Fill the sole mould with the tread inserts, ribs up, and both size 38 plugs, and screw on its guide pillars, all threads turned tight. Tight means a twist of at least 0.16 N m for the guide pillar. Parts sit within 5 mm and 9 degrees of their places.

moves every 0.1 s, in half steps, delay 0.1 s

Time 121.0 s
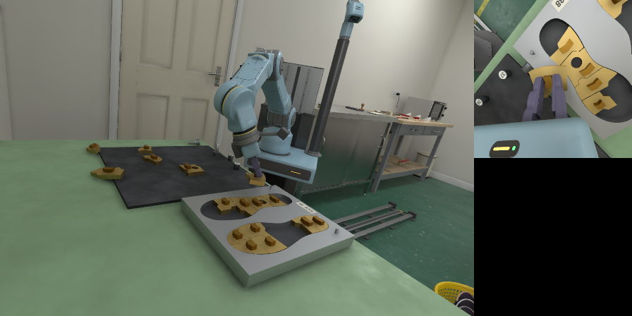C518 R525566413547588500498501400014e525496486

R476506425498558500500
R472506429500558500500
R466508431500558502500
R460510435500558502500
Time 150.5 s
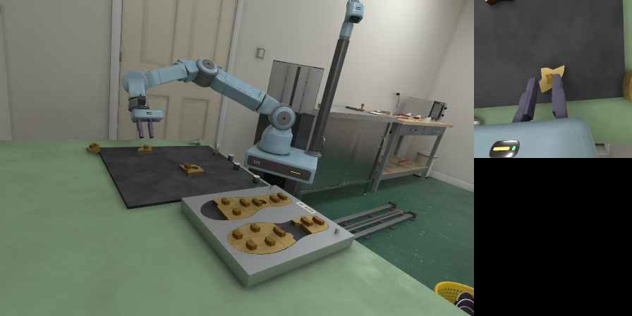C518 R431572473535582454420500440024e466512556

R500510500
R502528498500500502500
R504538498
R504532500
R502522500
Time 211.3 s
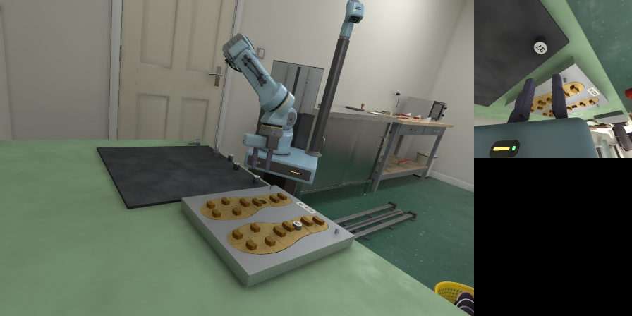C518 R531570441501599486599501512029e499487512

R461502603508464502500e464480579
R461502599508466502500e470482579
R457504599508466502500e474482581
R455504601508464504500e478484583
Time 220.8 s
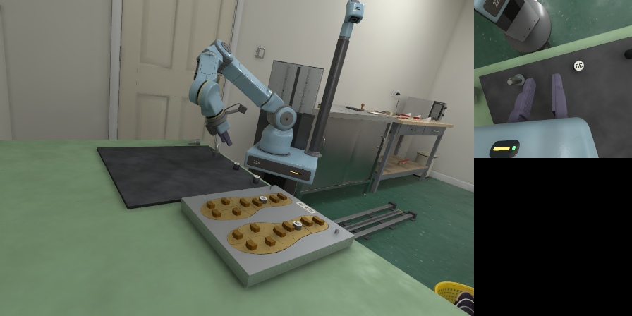C518 R503566480552580532553499415029e479494539

R468512569510494486500e485508538
R479512545506496492500e489508524
R489508522504498496500
hold
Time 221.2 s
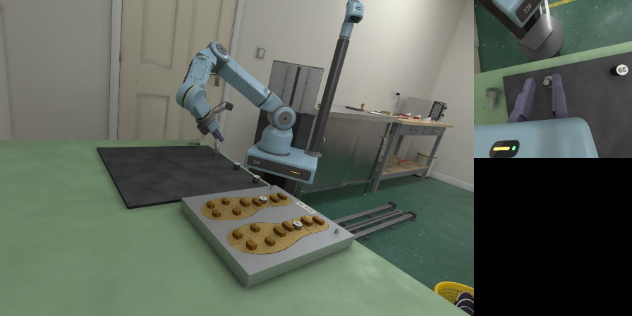C518 R496568495558571539556500417029e475495548

hold
hold
R502522498
R504542498
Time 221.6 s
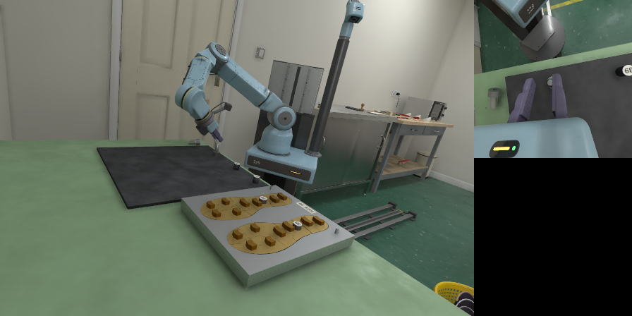C518 R496568496559571540556500417029e475496548

R504542498
R502528500
R500516500
R498510500
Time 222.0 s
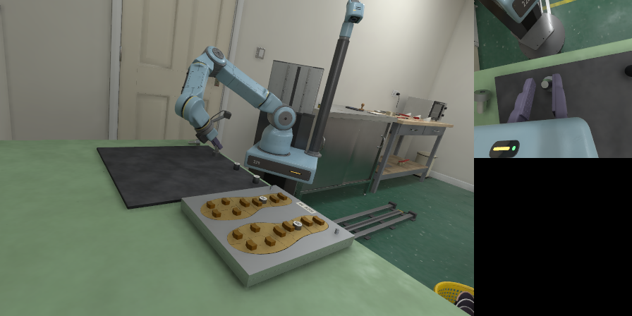C518 R497576496559570540556500417029e473500546

hold
hold
R500498500500500500471
hold
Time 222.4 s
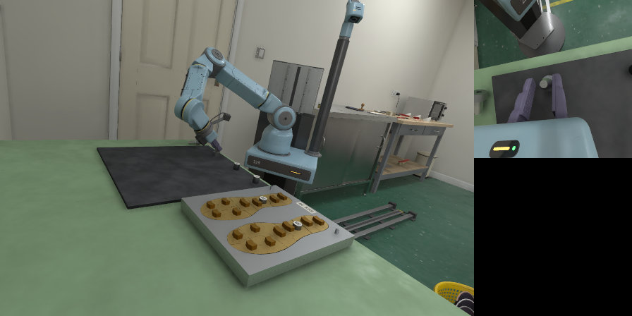C518 R496577496559571540556500417029e472501546

hold
hold
hold
hold
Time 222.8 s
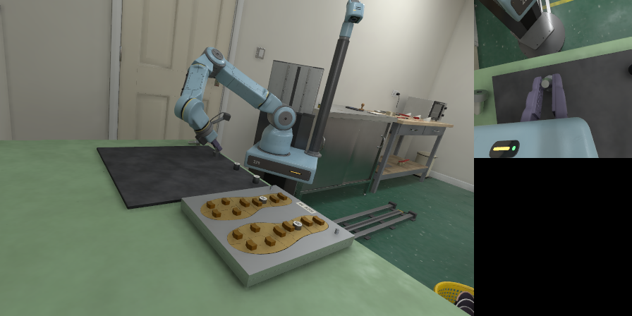C518 R496577496559570540556500417015e472501546

hold
hold
R500486500
R502472496e506486506
R517456472500502500500e512482488
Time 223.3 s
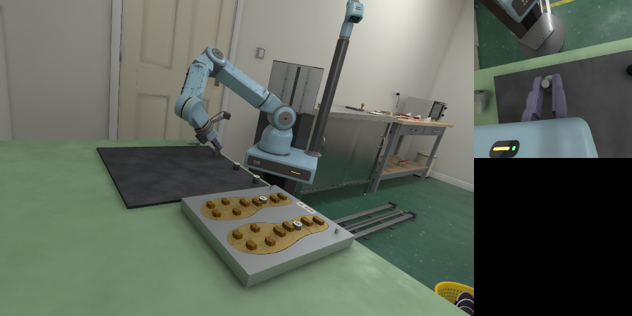C518 R496575496559571540556500417015e473500546

R536450443500504500500e517484466
R548458421500504500500e519494446
R552472413500506500500e520506435
R556484407500508500500e520514429
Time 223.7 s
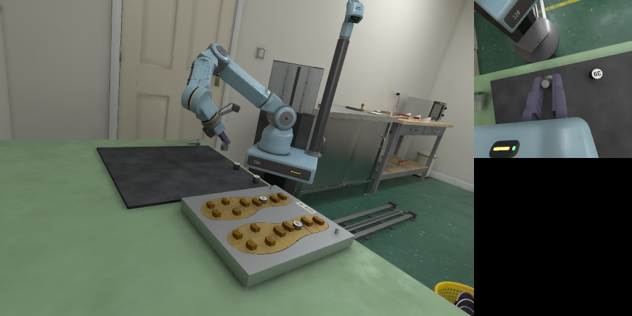C518 R504566483559571538554500416015e476497540

R556488407500508500500e522516427
R554492409500506498500e524520425
R554496407500506498500e528524425
R554498407500508500500e534526425
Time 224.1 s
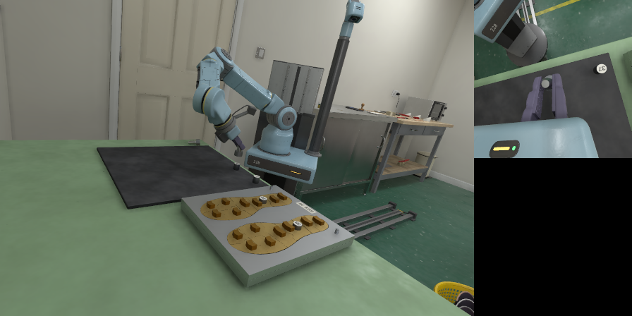C518 R516564463561570536550500413015e481501523

R554500407500508500500e538528425
R554502409500506500500e542530425
R554504407500506500500e548534423
R554508407498508500500e552538425
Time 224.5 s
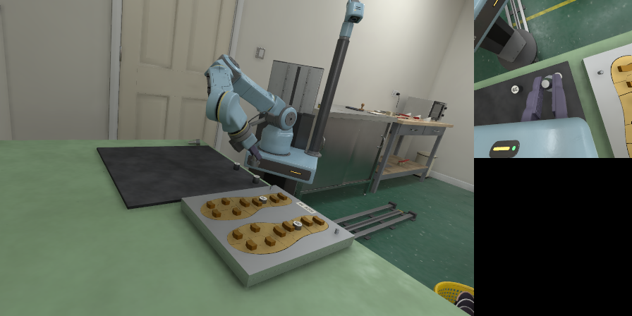C518 R529564442563570533546501411015e490507506

R552510411498508500500e556540427
R540514431
R525514453500504500500
R511510478
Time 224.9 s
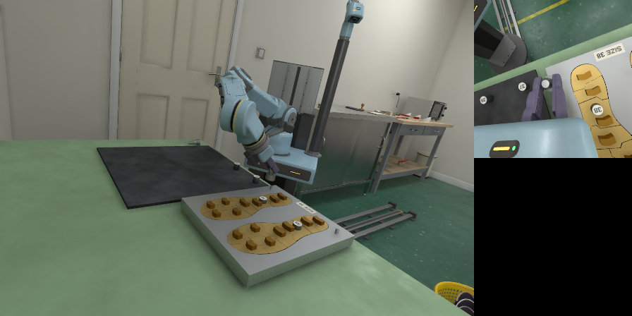C518 R539566426564571530542500409015e502515491

hold
R498500500
hold
R500500500
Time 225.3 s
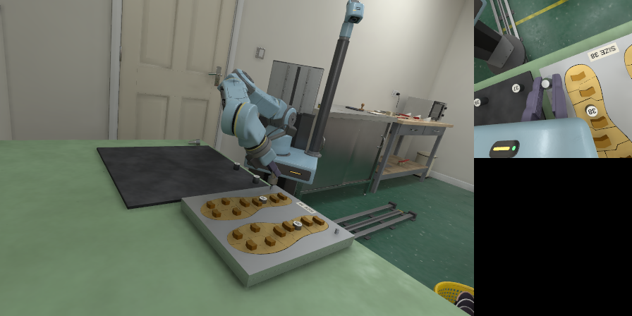C518 R540567424565571529541500409015e504517489

R502504500
R502508498498500502500
R500510500
R500510500
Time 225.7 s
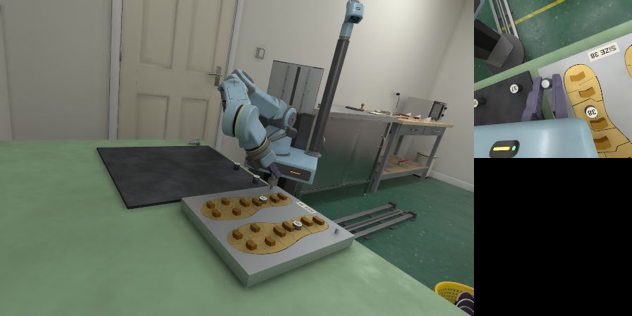C518 R540568423564571529541500409015e504517489

R500510500
R500510500
R498508500
R500510500
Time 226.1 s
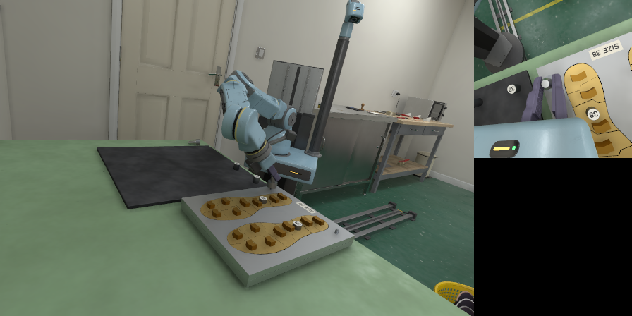C518 R540570424564571529541500409015e503518489

R500510500
R500508500
hold
hold
R500500500
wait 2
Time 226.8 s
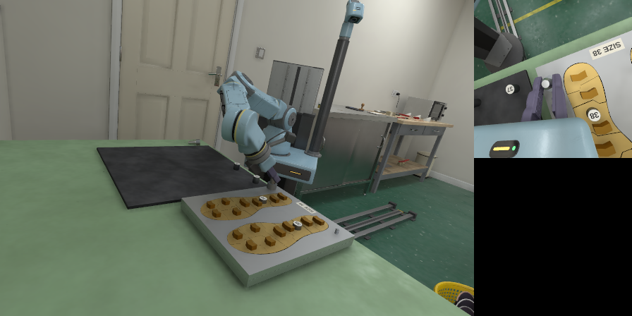C518 R540571423564571529541500409015e504519488

hold
R500500500500500500510
R500500500500500500504
R498502494
R494504484
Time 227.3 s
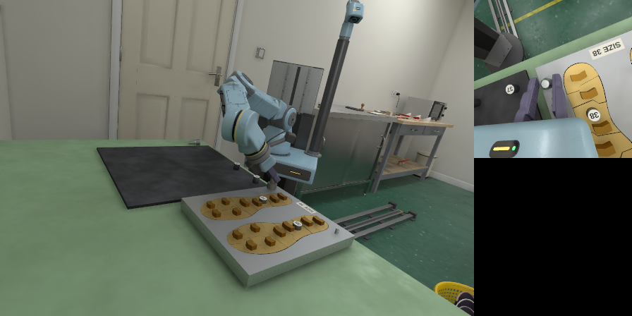C518 R540571423564571529541500409019e504518488

R500504482
R518502496
R534500507
R546500513
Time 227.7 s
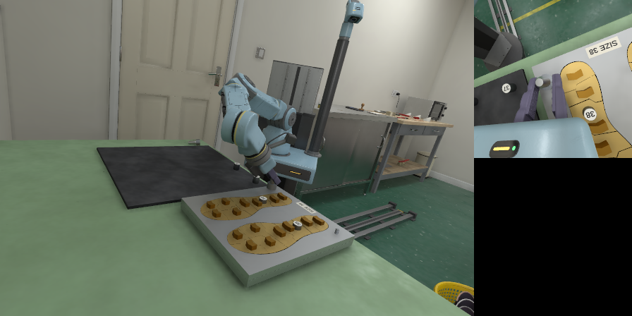C518 R541572422564572529541500409022e506520487

R542500517
R521498521498500498506
R498498516
R474500503
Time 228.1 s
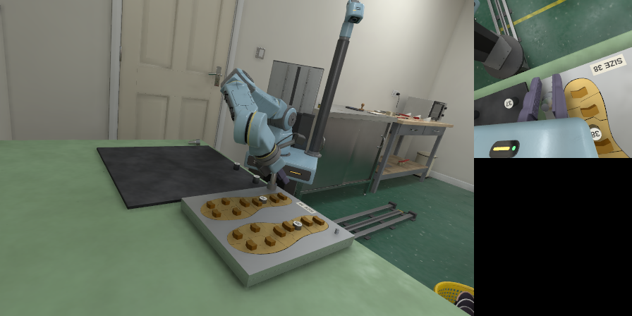C518 R547572426564571528541499409019e504516489

R464500489
R452502483
R460502483
R481500479
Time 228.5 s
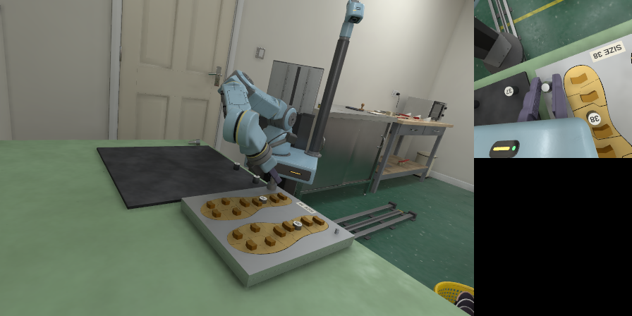C518 R540572423564571529542499409019e504518489

R504500482
R528500497e504502496
R542500509e492494508
R548500513
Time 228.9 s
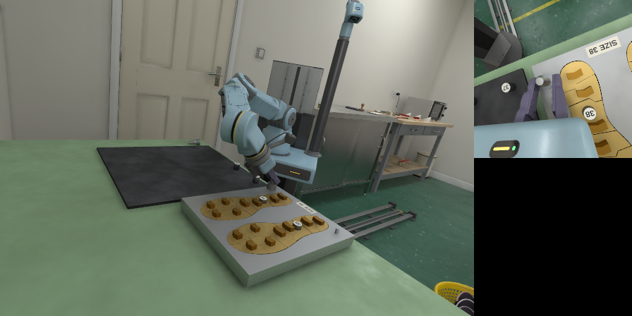C518 R540572421564572529541500409022e505520487

R542500517
R521498521500502498506
R498498516
R474500503500500500500
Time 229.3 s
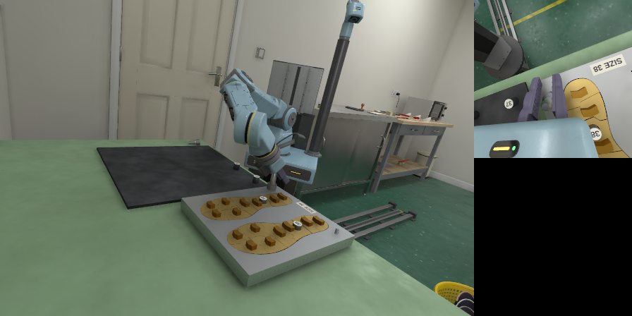C518 R547572426564571528541499409018e503517489

R464500489
R454502483
R458502483
R481502479
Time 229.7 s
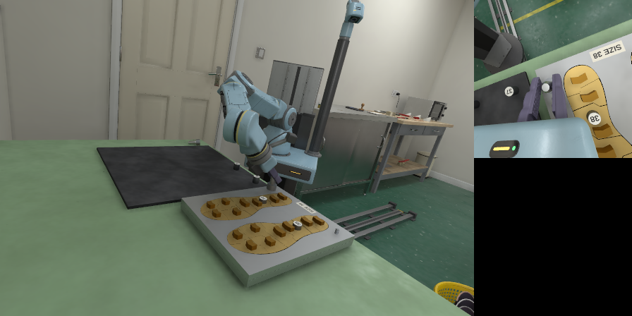C518 R540571423564571529541499409018e503518489

R504500482
R530500497
R542500511
R548498513
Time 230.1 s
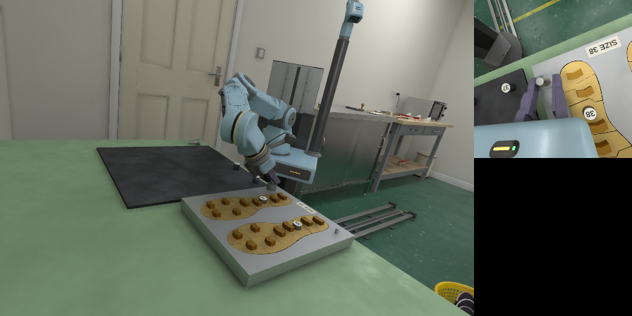C518 R540572421564572529541500409022e505520487

R540498515e490490512
R519498521500500498506
R498498518
R474500503
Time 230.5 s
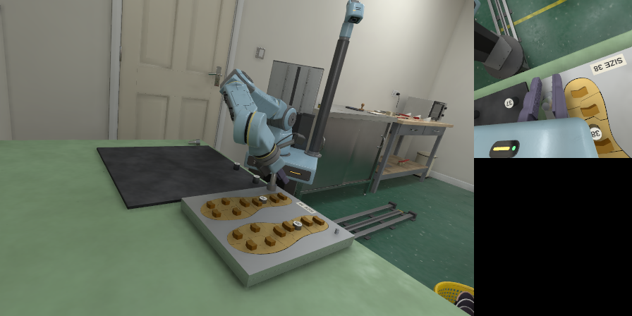C518 R546572426564571529541500409018e503517489

R464500489
R454504483
R456504487
R474502495
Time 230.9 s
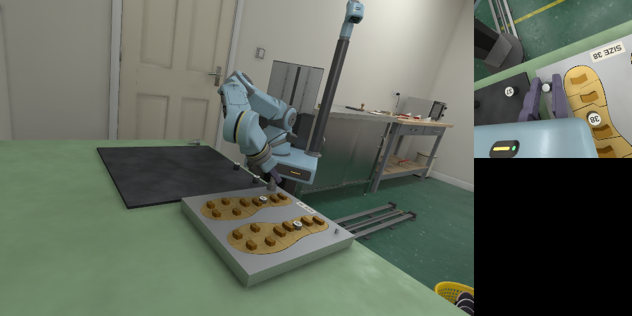C518 R540571423564571529541499409018e503518489

hold
hold
R498504492
R504508484
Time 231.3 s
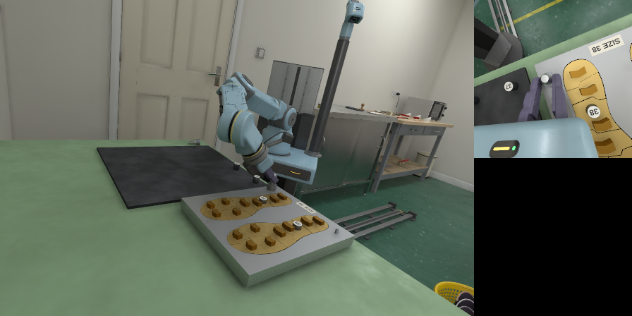C518 R538571423565571528541499409018e504519488

R524506493
R538504507
R546502513
R544500515e490488512
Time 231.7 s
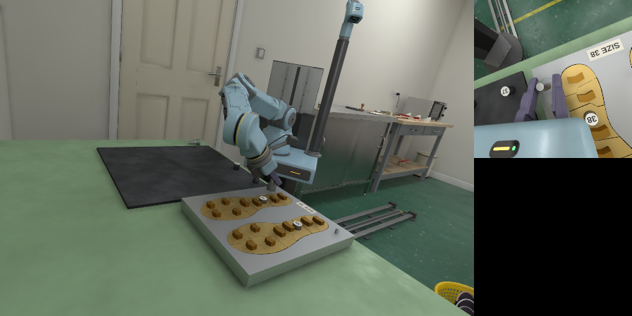C518 R542573423564571529541500409022e505520487

R528498519498500500506e484488516
R506498518
R482500508500500500510
R466500493
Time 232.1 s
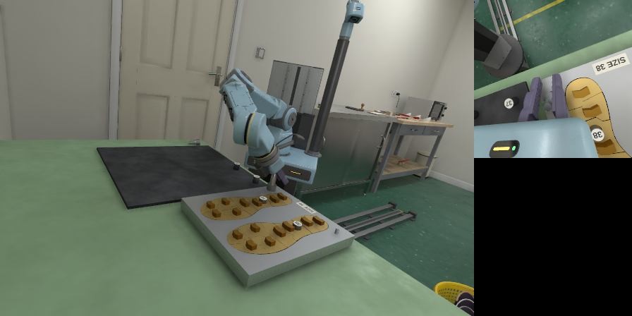C518 R546572426564572528541499409018e502517490

R456502485
R454502483500502500490
R474502481
R497500480500500500500
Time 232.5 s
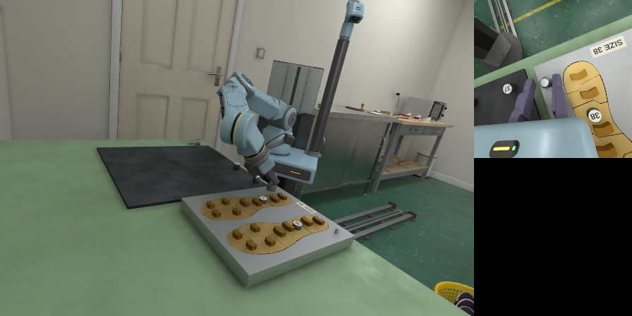C518 R538573423564571528541499409025e504519488

R524500491
R538500507
R548500513
R544498515e490490510
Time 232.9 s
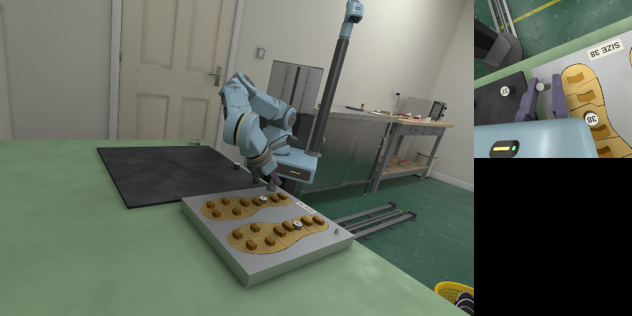C518 R542573423564572529541500409022e505520487

R526498519
R505500520500500500507
R480500507500500500500
R466500491
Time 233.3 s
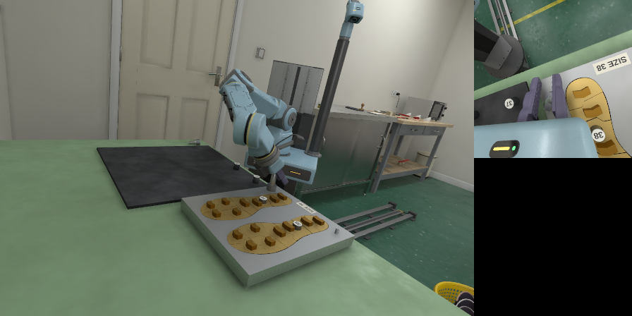C518 R546573426564571529541500409019e502517490

R456502483
R452502483
R473500479
R495498478
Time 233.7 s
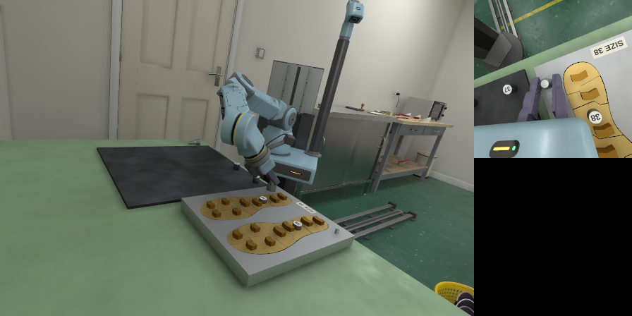C518 R539573423564571529541500409019e504520488

R524500493
R538500507
R548500513
R548498513
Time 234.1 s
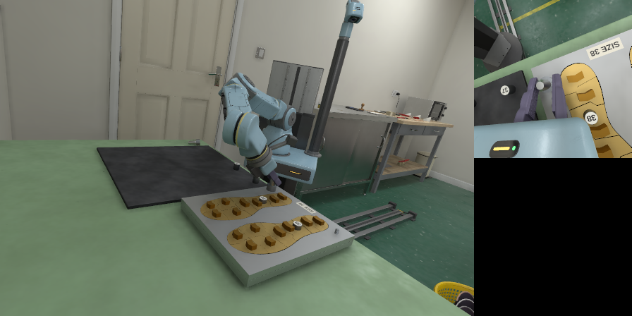C518 R542573422563572529541500409022e505520487

R536498509500502498506
R518500502500500498500e496504502
hold
hold
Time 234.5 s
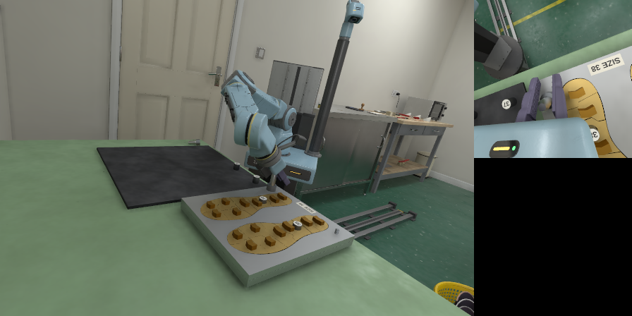C518 R547572424564571529541500409020e504518488

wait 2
R500506498498498504515
R494508496496496510500
R488512494492492518500
R482514494487488526500
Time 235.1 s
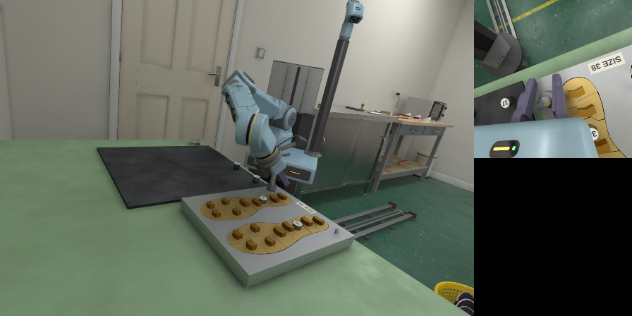C518 R547573424561574528542500409031e505517488

R480516491485486530500
R480516491485488528500
R484514494487490524500
R488510494490492518500
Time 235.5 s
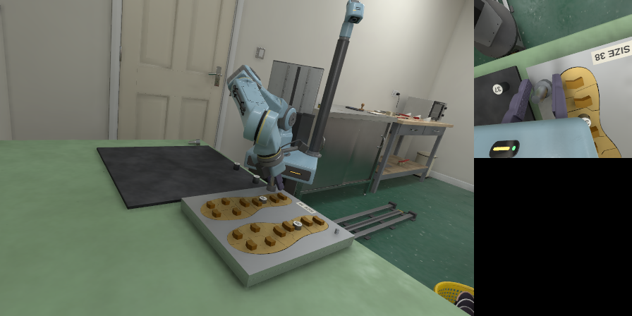C518 R542576422543587525550500413035e509512487

R492506496494496510500
hold
hold
hold
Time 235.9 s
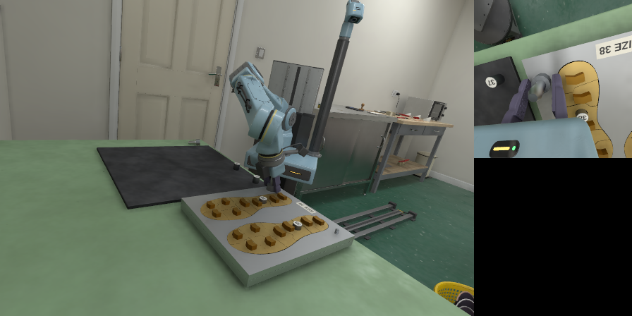C518 R541578421535591522553500415035e510510487

hold
hold
R502500500
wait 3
R498500504500500500497
R496498506500500500465
hold
hold
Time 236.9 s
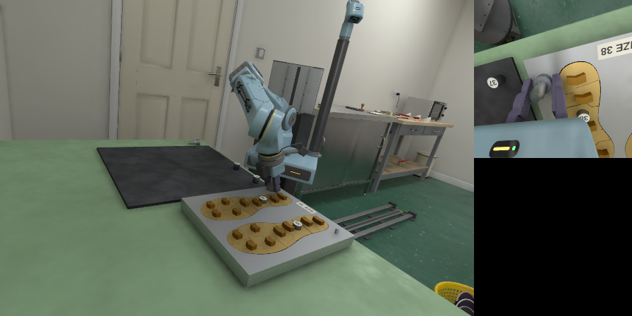C518 R540578422535591522553500415028e509509488

hold
R500498498500502500500
R498498498500520500500
R496498496500538500500e475494519
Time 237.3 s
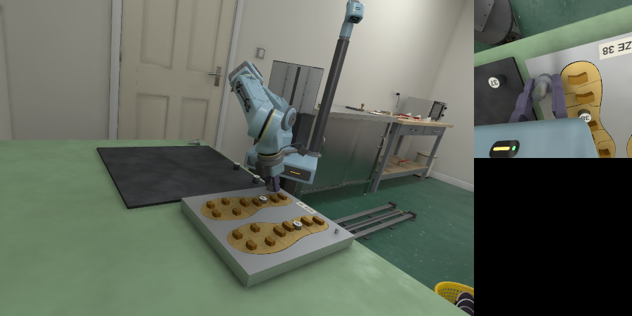C518 R540578422535591522553500415027e509509488

R500500502500494500500
R502500502
R502500500500488500500
hold
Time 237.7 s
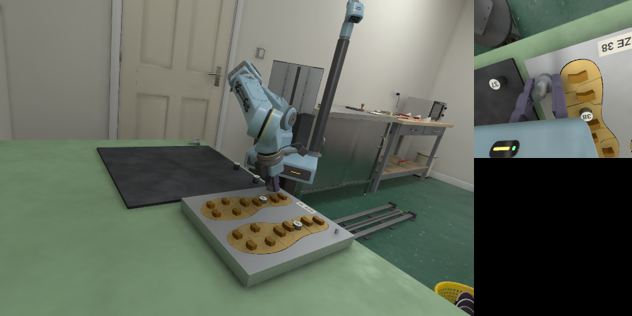C518 R540578422535591521550500413027e508509489

hold
R500500500500506500500
R500500498500512500500
R500500498500516500500
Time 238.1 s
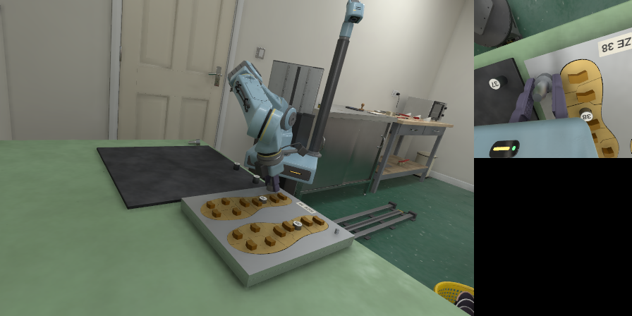C518 R540578422535591520549500413027e508509489

R500500498500516498500
R500500500500510498500
hold
hold
